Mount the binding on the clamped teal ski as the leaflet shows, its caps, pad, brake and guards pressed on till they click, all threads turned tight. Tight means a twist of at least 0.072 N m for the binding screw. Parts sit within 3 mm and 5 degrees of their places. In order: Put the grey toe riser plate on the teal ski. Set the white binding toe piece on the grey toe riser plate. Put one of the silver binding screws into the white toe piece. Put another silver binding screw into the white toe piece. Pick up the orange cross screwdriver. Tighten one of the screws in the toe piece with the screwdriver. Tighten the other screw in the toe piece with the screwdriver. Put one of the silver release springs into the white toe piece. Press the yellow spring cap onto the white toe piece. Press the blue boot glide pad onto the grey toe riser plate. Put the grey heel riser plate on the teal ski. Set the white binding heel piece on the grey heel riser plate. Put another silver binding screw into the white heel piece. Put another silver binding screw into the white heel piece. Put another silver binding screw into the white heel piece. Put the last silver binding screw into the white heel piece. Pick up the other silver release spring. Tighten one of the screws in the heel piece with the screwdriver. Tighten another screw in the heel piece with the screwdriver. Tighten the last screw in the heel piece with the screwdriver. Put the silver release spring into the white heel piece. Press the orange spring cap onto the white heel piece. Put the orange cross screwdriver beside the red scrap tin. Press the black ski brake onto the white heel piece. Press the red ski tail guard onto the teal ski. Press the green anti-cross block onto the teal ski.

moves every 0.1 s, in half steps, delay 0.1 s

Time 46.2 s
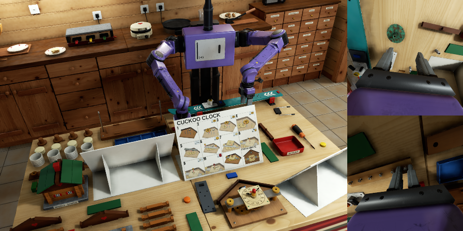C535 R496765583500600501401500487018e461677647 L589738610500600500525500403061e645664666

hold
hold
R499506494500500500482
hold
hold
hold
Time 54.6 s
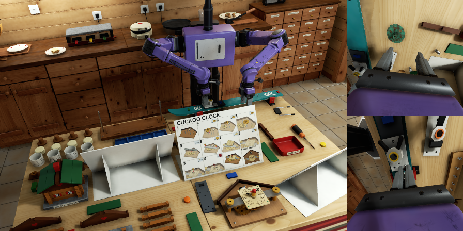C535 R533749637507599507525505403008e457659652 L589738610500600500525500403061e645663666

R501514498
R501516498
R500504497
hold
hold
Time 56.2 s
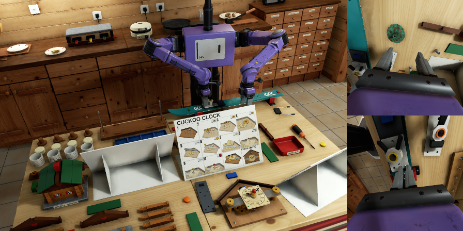C535 R533750637506600508525506403008e458660652 L589738610500600500525500403061e645663666

hold
R500504497
R499504494
R500504493
hold
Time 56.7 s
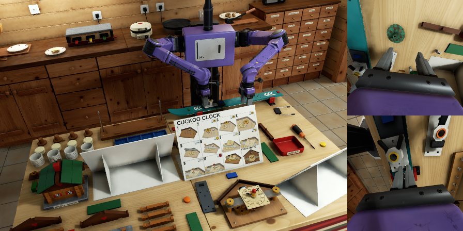C535 R533750637507599508525506403008e457660652 L589738610500600500525500403061e645663666

R504502495
R505502496
R506502499
R504502501
R502502501
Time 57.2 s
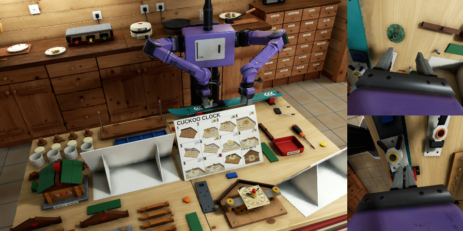C535 R533750637507599508525506403008e458660652 L589738610500600500525500403061e645663666

R499502502
R497502500
R497504498
R498504493
R500504490
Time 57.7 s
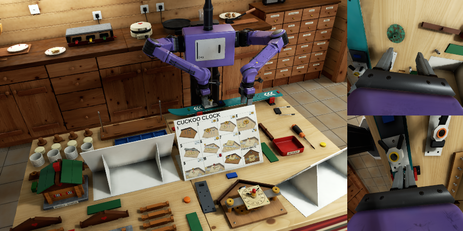C535 R532750638507599508525506403008e457660652 L589738610500600500525500403061e645663666

R504502491
R506502495
R507502498
R506504499
R504504501
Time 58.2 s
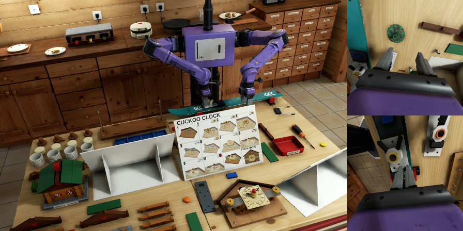C535 R533750637507599508525506403008e458660652 L589738610500600500525500403061e645663666

R502504504
R498502503
R496502502
R498502496
R500504493
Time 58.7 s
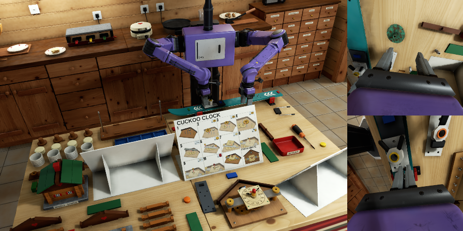C535 R533750638507599508525506403008e457660652 L589738610500600500525500403061e645663666

hold
hold
R502502497
hold
hold
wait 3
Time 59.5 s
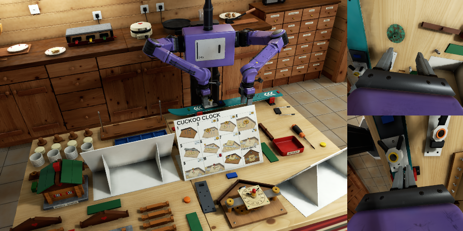C535 R533750637507599508525506403008e457660652 L589738610500600500525500403061e645663666

hold
R501502498
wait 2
R501504498
R500508497
R501512496
R501516496
R502516497
R501516498
R501504496
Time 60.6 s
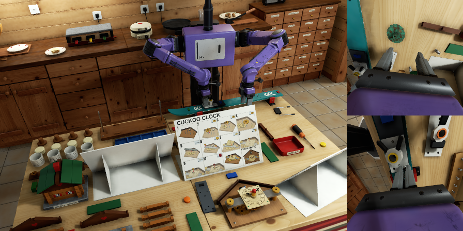C535 R533751637507599508525506403008e457661652 L589738610500600500525500403061e645663666

R500504497
hold
hold
hold
hold
hold
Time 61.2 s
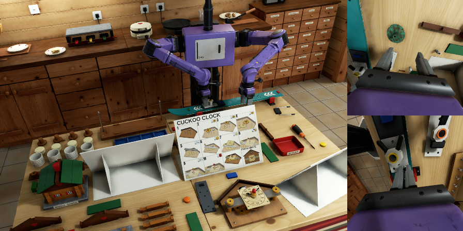C535 R533751637507599508525506403008e457661652 L589738610500600500525500403061e645664666

hold
R501506498
R501508498
hold
R501510498
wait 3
R502508497
hold
R500510497
hold
R498508499
hold
R500510500
R502510501
hold
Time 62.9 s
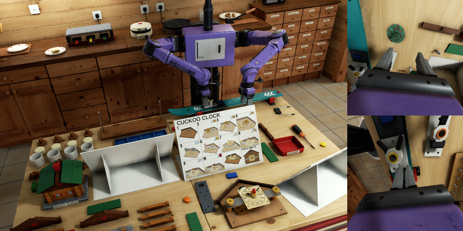C535 R533751637508599508525506403008e457661652 L589738610500600500525500403061e645663666

hold
R504508498
hold
R504510498
R504510495
hold
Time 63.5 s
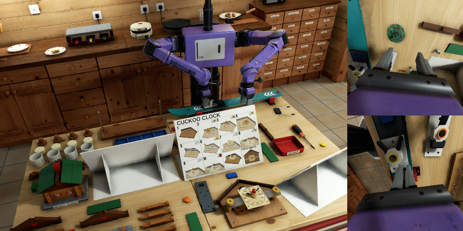C535 R533751637507599508525506403008e458661652 L589738610500600500525500403061e645663666

R502508494
R500508493
R499510492
hold
R498510493
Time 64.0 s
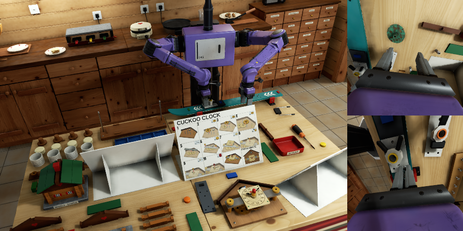C535 R533751637507599509525506403008e457661652 L589738610500600500525500403061e645663666

R495508494
R494510495
R494510498
R502504497
R502504497
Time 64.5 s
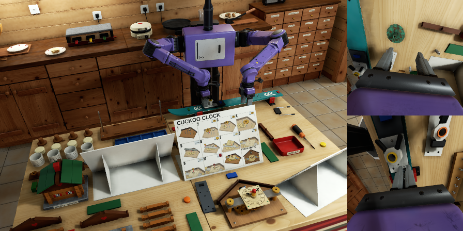C535 R532752637507599508525506403008e457661652 L590738609500600500525500403061e645664666

R504506495
R502510497
R501512496
R501512496
R501510496
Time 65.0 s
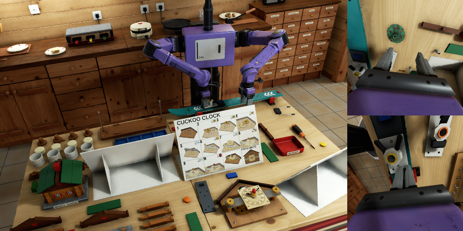C535 R532753637507599509525507403009e457662651 L589738610500600500525500403061e645663666

R501510498
R501512498
R500514500502500501500
hold
R500512500
R500512500502500501500
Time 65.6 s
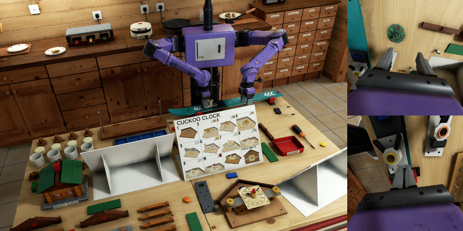C535 R532753637507599508525506403008e458662651 L589738610500600500525500403061e645663666

R500510497
hold
R501504496500500500500
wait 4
R500502497
hold
hold
L500504497
hold
R502502497
hold
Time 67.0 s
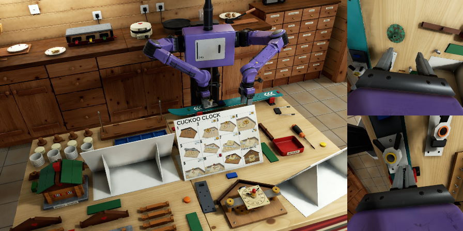C535 R532753637507600507525506403008e458661651 L589738610500600500525500403061e645663666

hold
R500502497500500500510
R500502497500500500507
hold
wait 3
R497470488500506500500
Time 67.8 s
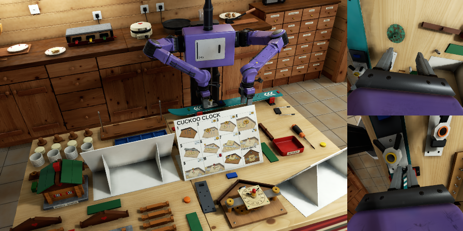C535 R532753637507600507525505403015e458661651 L589738610500600500525500403061e645663666

R489440474500518500500
R472434441499542502500
R455452411499564504500
R442476384498580506500
R434492372498588506500
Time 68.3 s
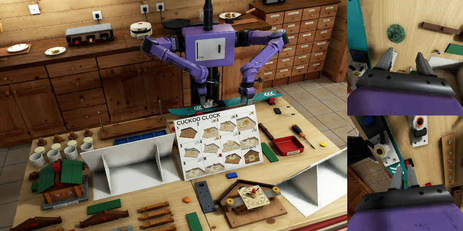C535 R527743627507600505500505400015e454658654 L589738610500600500525500403061e645663666

R432500368498590506500
R431504370500592507500
R432508371500590507500
R433516374500590510500
R438540383501590508500
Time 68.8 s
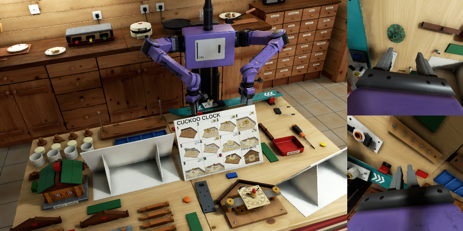C535 R513743601504600501440503420015e455660653 L589738610500600500525500403061e645663666

R447566397501588508500
R464586428501568506500
R479590459499546504500
R492568481498524503500
hold
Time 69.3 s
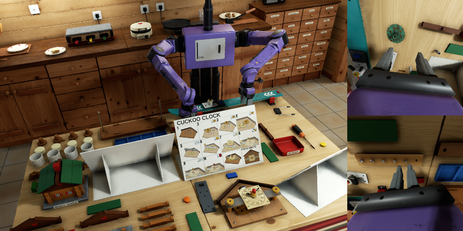C535 R505756585501600501409501460015e462670648 L589738610500600500525500403061e645663666

hold
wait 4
R501504496
hold
R500504493
hold
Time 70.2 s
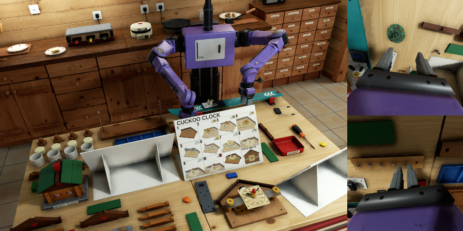C535 R505758585500600500408500462015e463672647 L589738610500600500525500403061e645663666

hold
R501504496
hold
hold
R499504494500500500503
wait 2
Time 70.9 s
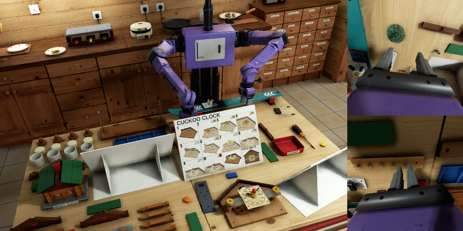C535 R505759585500600500408500462018e463673647 L589738610500600500525500403061e645663666

hold
R501514496
R501532496
R501544496
R501544496
R501534496
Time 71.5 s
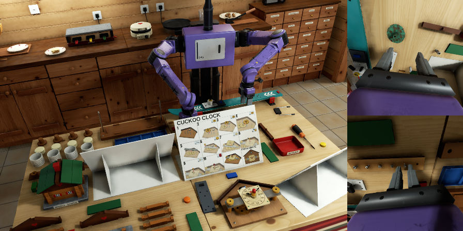C535 R505762585500600500408500462018e464675647 L589738610500600500525500403061e645663666

hold
hold
hold
hold
R499504494503500500482
hold
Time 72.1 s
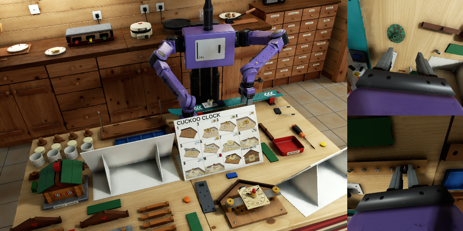C535 R505766585500600500408500462018e464677646 L589738610500600500525500403061e645663666

hold
R501504496500500500500
hold
hold
hold
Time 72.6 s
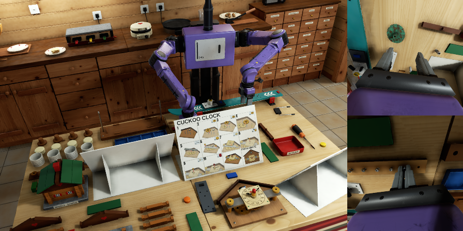C535 R505766585500600501408501462008e465677646 L589738610500600500525500403061e645663666

R499470494
R501436498500498500500
R509408514500480500500
R518406539500456500500
R532426567500432500500
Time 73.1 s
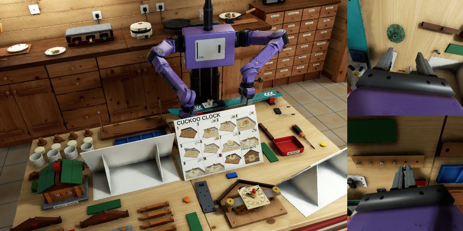C535 R505755586500600500410500457008e462672647 L589738610500600500525500403061e645663666

R542452590502418501500
R548476606503410500500
R552490614503408500500
R552498617503406500500
R554500618503406500500
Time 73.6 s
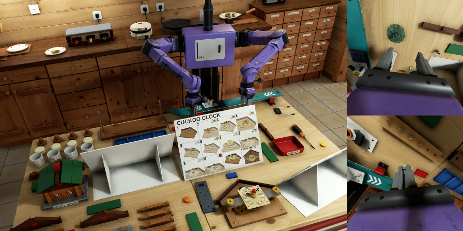C535 R515746609500600500455500411008e455660653 L589738610500600500525500403061e645664666

R552502617503406500500
R553502615501406498500
R553504615501406498500
R552504614501408498500
R547510601503420500500
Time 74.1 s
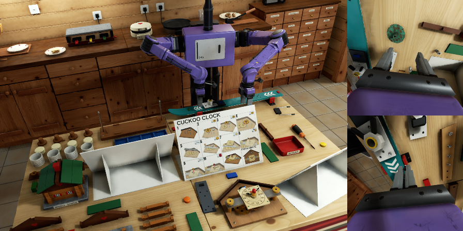C535 R526746633500600500521500402008e455656655 L589738610500600500525500403061e645664666

R537514581503434500500
R523514550503458500500e514484501
R512510524501478498500
hold
hold
